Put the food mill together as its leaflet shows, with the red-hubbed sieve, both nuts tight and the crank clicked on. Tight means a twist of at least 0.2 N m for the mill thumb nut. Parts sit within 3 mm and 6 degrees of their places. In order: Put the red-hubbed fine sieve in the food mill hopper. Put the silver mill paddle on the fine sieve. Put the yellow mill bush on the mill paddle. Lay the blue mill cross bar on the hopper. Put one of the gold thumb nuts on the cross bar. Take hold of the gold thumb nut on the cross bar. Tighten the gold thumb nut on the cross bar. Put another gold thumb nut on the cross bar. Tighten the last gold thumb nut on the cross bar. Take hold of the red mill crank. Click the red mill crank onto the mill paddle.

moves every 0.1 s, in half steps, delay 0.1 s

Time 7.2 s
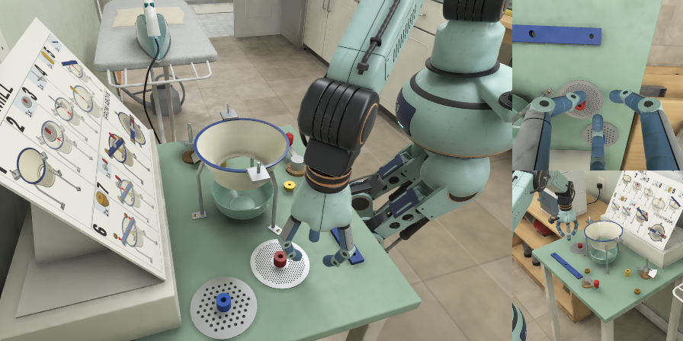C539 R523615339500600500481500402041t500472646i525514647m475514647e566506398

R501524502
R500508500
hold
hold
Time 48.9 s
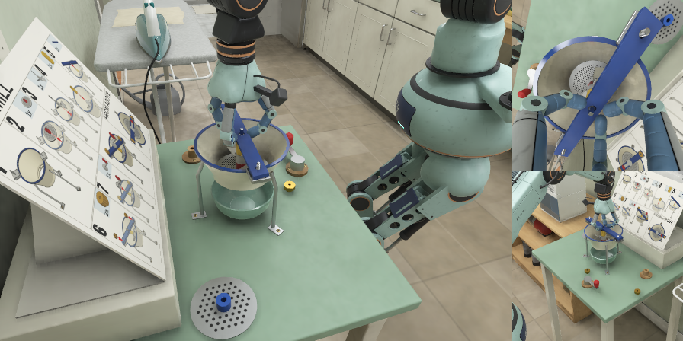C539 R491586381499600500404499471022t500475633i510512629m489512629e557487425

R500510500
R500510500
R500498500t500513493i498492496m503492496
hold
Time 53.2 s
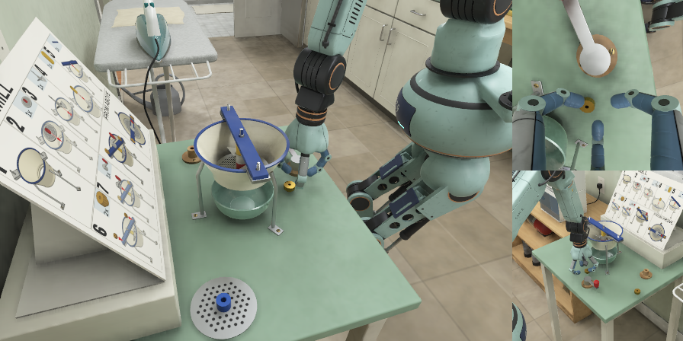C539 R523624399493600496581503441042t500471633i525514633m475515632e557485427

R485520493t500501500m501499500
R487518495t500503499i496498499m503498499
R489516495t500504500i497498500m503498500
R489514495501500502500t500503499i496498498m504498498
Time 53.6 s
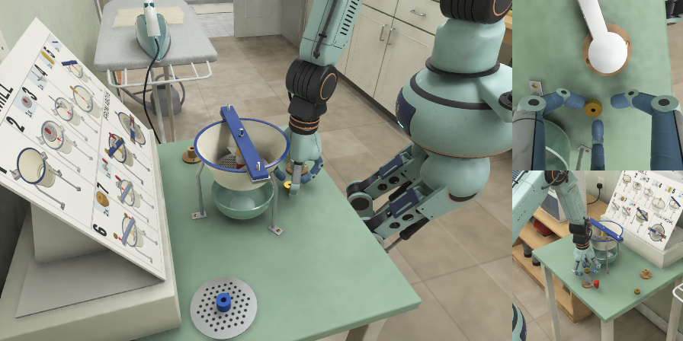C539 R520628397493600496580503441038t500473632i523513632m477514632e555489425

R492510496t500504500i497498500m503498500
R498506497500502500500t500510500i491495500m509495500
Rt500499500i499500500m501500500
Rt500502498i495497497m505497497
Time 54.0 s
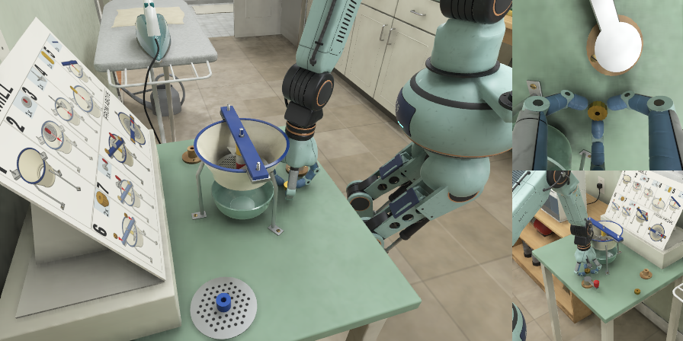C539 R519630396493600497580504440025t500480632i517510632m482510632e554491425

Rt500498500i499499500m501499500
R500500500500498500500t500504499i495497498m505497498
Rt500506498i492495496m508495497
Rt500507496i490494494m510495494
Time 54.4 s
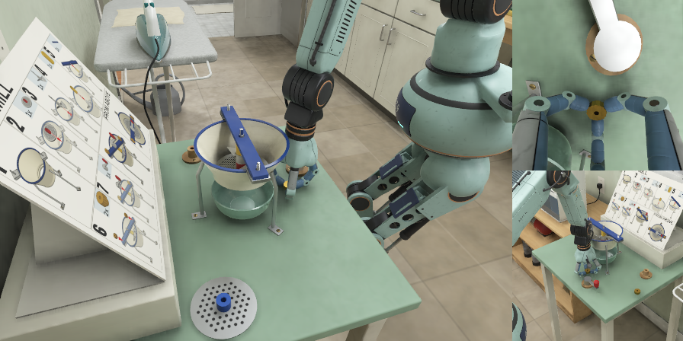C539 R519630396493600496581504441022t500479632i516509631m484509631e554491425

hold
R501496502t500507497i491495495m509495495
R509484506
R517470510
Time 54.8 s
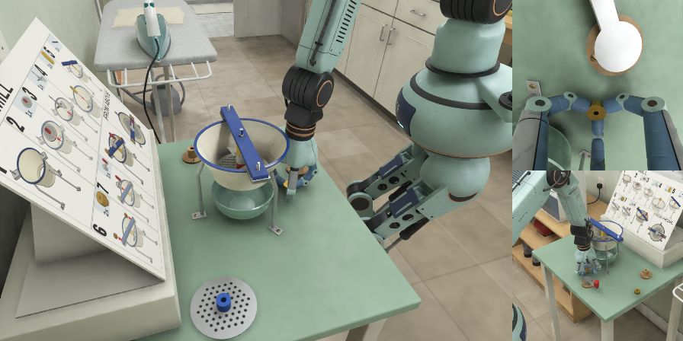C539 R519630397493600496581504441020t500480631i514508631m486508631e555489425

R530458516
R538444520
R530422516
R515404507
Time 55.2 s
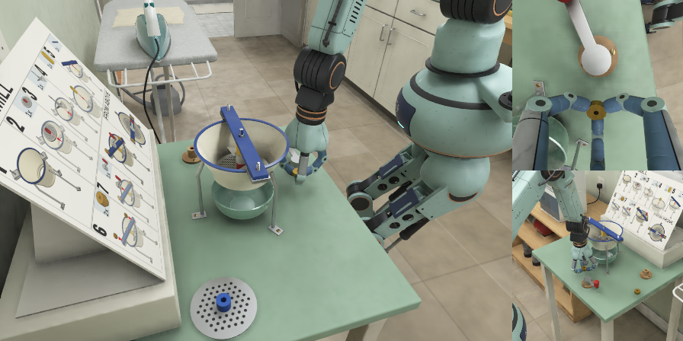C539 R526619400493600496580504441020t500480632i514508631m485508631e562478430

R504390502
R498386497502496499500
R485388479502478499500
R472400456501456497500
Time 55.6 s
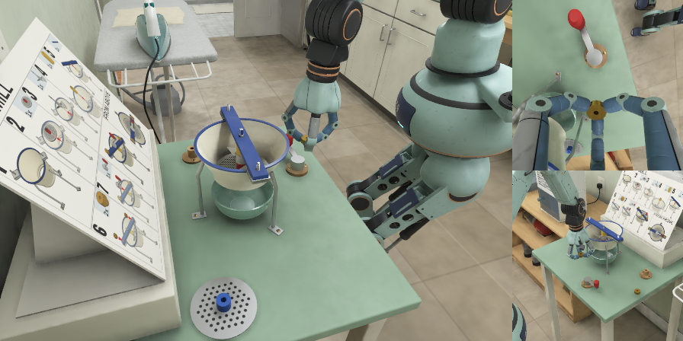C539 R526595400492600496582504443020t500480632i514508631m485508631e574464437

R457428430501438497500
R445454412499428498500
R439464404499420498500
R437466405500418500500
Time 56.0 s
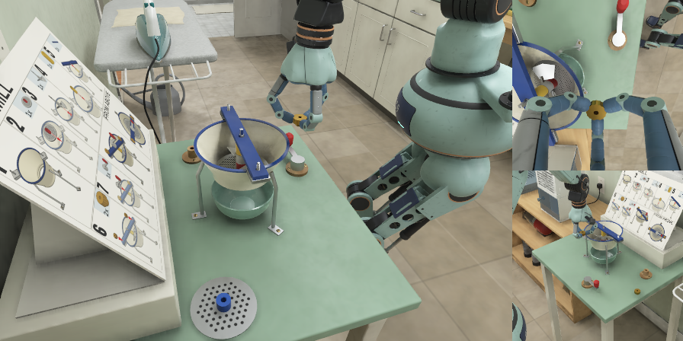C539 R517580384496600494599503488020t500480632i514508631m485508631e572468432

R441468407498424501500
R446474414497436499500
R454488425497450499500
R461504439498466501500
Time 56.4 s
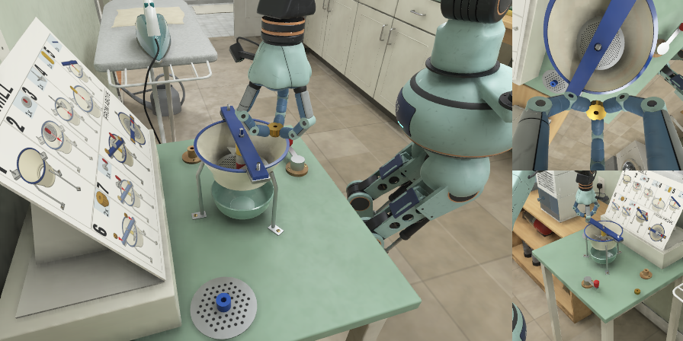C539 R505574365500600493592502540020t500480632i514508631m485508631e564481421

R473518460498482501500
R488528482
R495520493
hold
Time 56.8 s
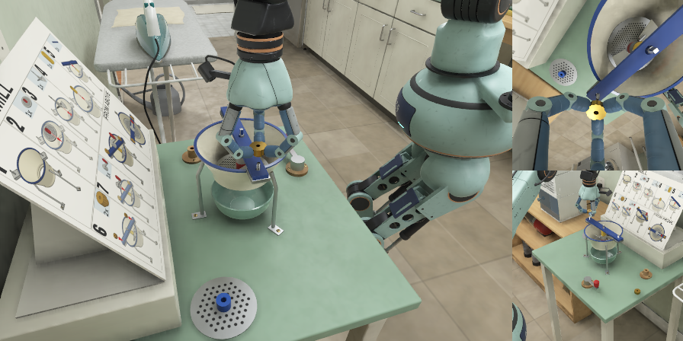C539 R500578357501600493586503551020t500480632i514508631m485508631e561489416

hold
hold
R501502502
R501506502
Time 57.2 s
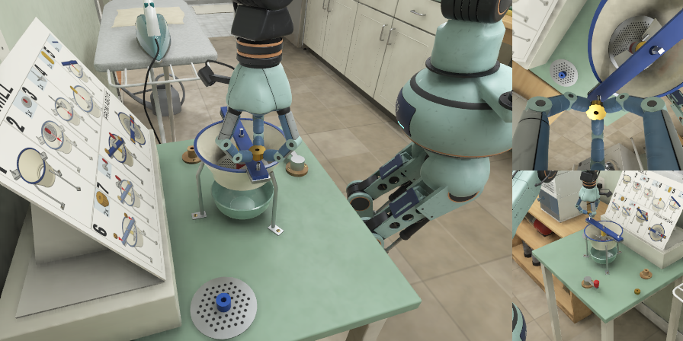C539 R500579357501600492586503550020t500480632i514508631m485508631e561488416

R503508501
R503508501
R503508501
R501510502
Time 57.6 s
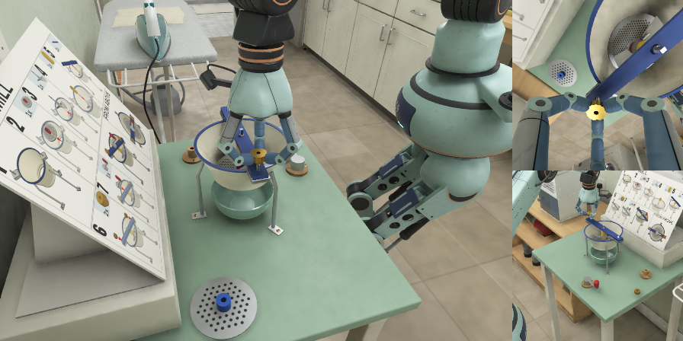C539 R500580357501600492586503550020t500480632i514508631m485508631e561488416

R500510500
R500510500
R500508500
R500508500
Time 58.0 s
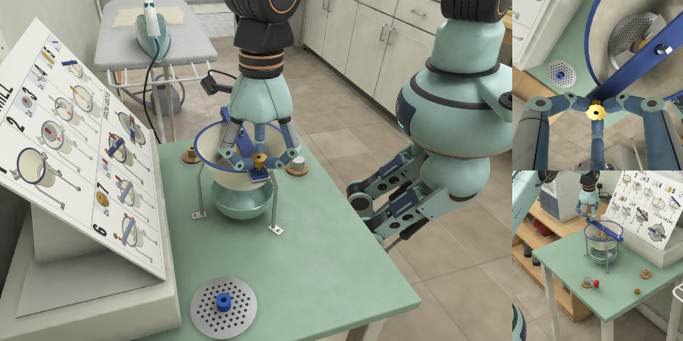C539 R501583357501600492586503550020t500480632i514508631m485508631e561489416

R500508500t500507496i492494495
R500510500
R500500500
hold
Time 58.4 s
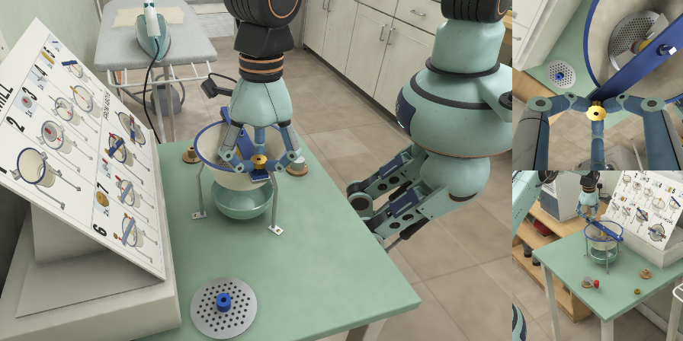C539 R501583358501600492586503550019t500480631i514508631m485508631e561489416

hold
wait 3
R500500500500498500500t500505497i494495496m506497496
R500500500501498502500t500501499i498499499m502499499
R497500499508500502500t500499500i501501500m499501500
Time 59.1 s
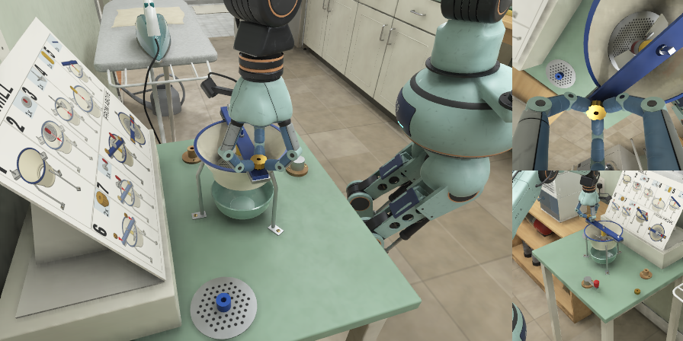C539 R500583358500600493586503551020t500480632i515508631m485509631e561489416

R494500499516502501500t500497500i503502500m497502500
R496500498513500501500t500495500i506503500m495503500
Ri507503500m495503500
Rt500497501i505502501m495502501
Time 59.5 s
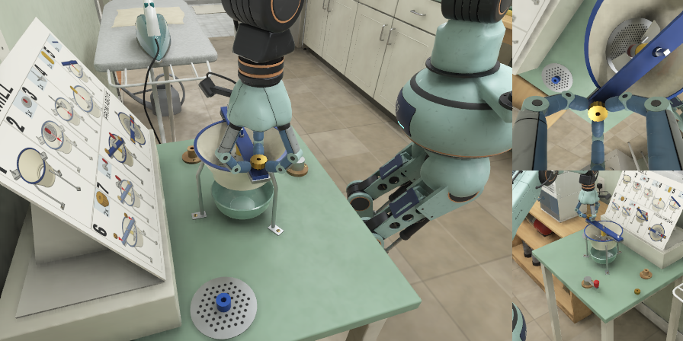C539 R500583358500600500586500551031t500475632i520512631m480512632e560493413

Rm498501501
hold
R500502500
R500504500498502501500t500507500i496498500m504498500
Rt500506500
